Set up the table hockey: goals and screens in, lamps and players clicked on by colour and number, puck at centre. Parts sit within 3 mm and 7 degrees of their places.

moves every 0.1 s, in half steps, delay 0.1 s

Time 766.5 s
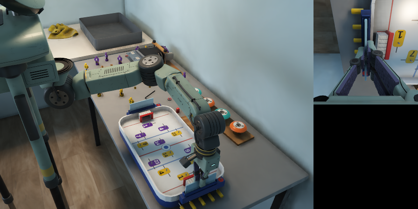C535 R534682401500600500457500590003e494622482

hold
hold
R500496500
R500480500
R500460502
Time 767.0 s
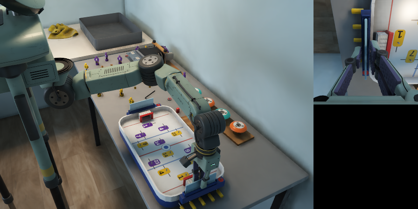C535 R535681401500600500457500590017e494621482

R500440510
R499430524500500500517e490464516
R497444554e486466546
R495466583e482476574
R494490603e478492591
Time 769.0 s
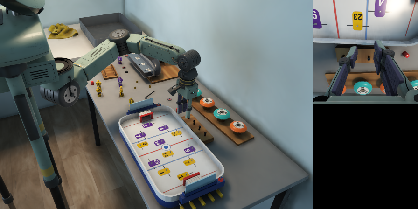C535 R528678495500600499453501588034e455621548

R493516611502498500500e447514536
R493518609e451512530
R492526605500498500500e455516527
R494536597e460520522
R493548578
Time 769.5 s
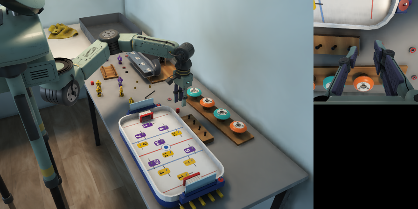C535 R527684523500600499452501588034e443626556

R497552553502498500500
R498548530
R499536512
R500518502
hold
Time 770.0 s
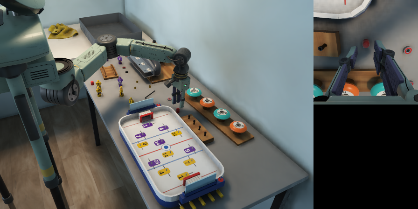C535 R526694531499600500451500587034e440631558

hold
hold
hold
R500500500
R500502500
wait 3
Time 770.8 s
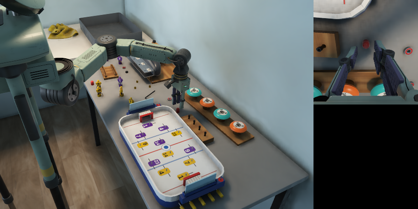C535 R526694531499600500451500587034e440632558

R498514500
R496528499
R496538499
R498536500500500498500
R498530500e498510502
R500518500
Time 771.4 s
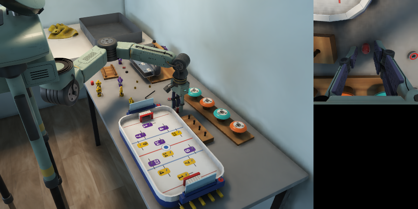C535 R526701530500600500451500587034e440635558

hold
R500502500
R500500500500500500466
hold
hold
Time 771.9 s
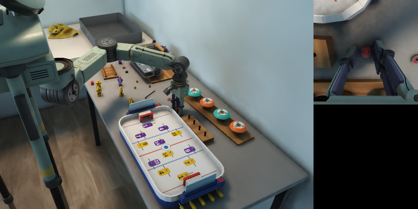C535 R526703530500600500451500587034e440636558

hold
hold
hold
hold
hold
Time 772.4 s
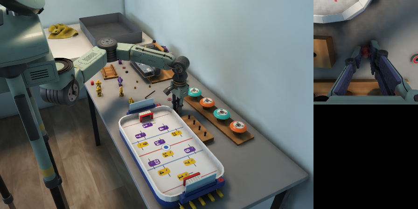C535 R526703530500600500451500587017e440636558

R500496500
R500478500
R501456496
R505432477
R510420451e523456487
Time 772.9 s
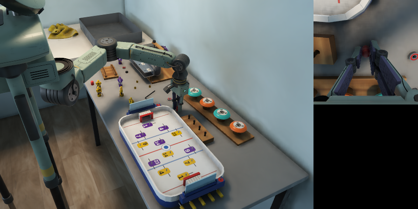C535 R526699530500600500451500587016e440634558

R518424424500502500500e540454478
R524440407e551464470
R527460395500502502500e561476464
R528470387e566482459
R528478389500502500500e565486457
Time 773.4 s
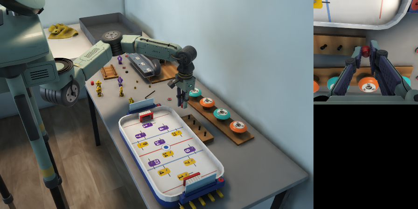C535 R530682511500600500452500588016e450625552

R528480389e563488452
R526480389498502500500e563484446
R527480385498504500500
R528480387
R528480389
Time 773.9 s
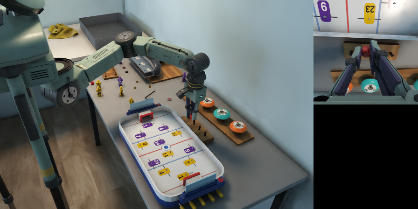C535 R537677481499600500454500589016e467621538

R529480385e560486423
R528480387500502498500e554484420
R528480389e551486415
R526480389e547492412
R526480387498502500500e543490405
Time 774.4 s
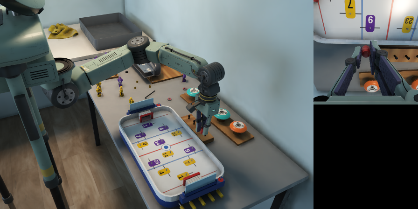C535 R544672453500600500455499589016e482618518

R526480387
R528482387500504498500
R528488387
R524508397e520508398
R521530412e515516413
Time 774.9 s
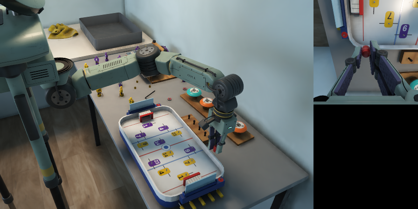C535 R551667423499600500457499590016e492617490

R514554444e511528449
R508570473498502500500e508534483
R503564495
R502544500
R500524500
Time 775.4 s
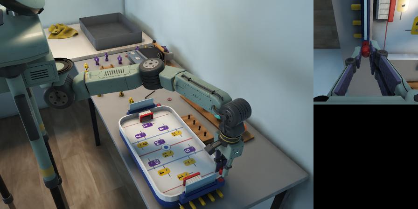C535 R554679410500600500458500591016e495624478

R500508500
hold
hold
R500500500503500497500
R498500500504500489500
R497500497508500483500
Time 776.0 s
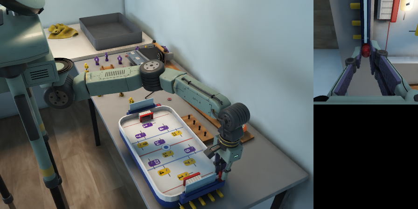C535 R554682410500600500458500591016e495625478

R496498499508500481500
R498502500507500485500
R498506500
R498510500
R500512500500500500500
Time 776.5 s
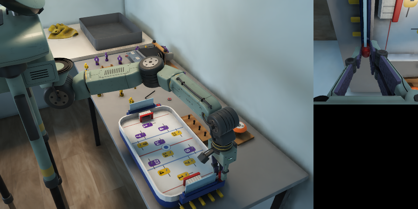C535 R553683410513599506458500591016e494623481

R500512500
R500510498
R500510498
R500514500
R500518500
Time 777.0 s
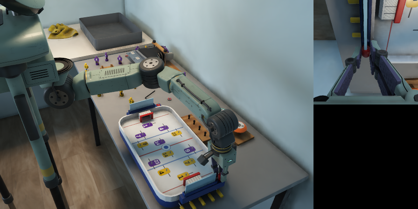C535 R553685410514599506458500591016e494624481

R496518499
R496514499e500500498
R496518499
R496520499
hold
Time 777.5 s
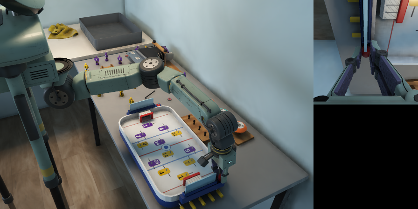C535 R554687410514599506458501591016e494624481

R498500500500500500500
hold
hold
hold
hold
hold
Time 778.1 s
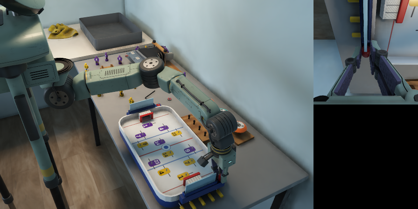C535 R554686410515599506458501591016e494624481

R497502497502500502500
R497506497
R496512499
R496516499
R496522499500502502500
R496526499
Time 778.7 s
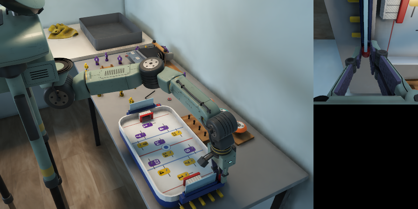C535 R554687410515599506457500590016e495624481

R496530499
R496536499
R496538499
R502504498500500500500
hold
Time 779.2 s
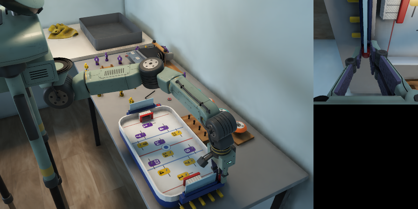C535 R554687410515599506458501591016e495625481

hold
hold
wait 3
R502508500
R502512500
R502516500
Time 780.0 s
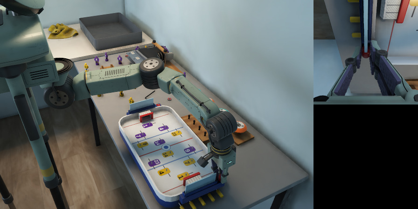C535 R554687410515599506458501591016e495625481

R502520500
R502524500
R502530500
R502534500
R502540500
R502544500
R502548500
R502550500
hold
R504506499
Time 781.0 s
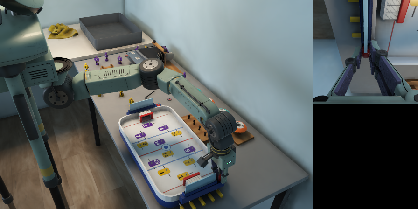C535 R554687410515599506458501591016e495626481

hold
R502506500
hold
hold
hold
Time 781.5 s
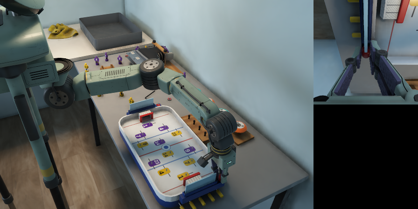C535 R554687410515599506458501591016e495626481

R502506500500500500512
R502504500
R502502500500500502500
R500502500496500509500
R502500502493500515500
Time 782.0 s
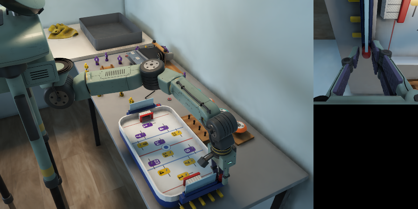C535 R554687409514599506458501591028e495626481

R502500502492498519500
R502498500492498519500
R502500500495500513500
hold
hold
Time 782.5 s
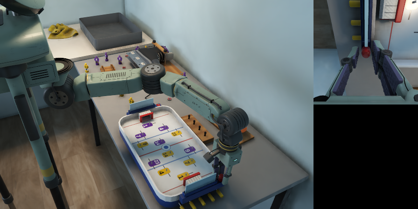C535 R554687410500600500457500590028e495629478

hold
R500500500500500500472
hold
hold
hold
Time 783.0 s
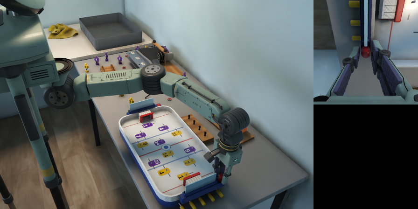C535 R554687410500600500457500591017e495629478

hold
hold
hold
hold
hold
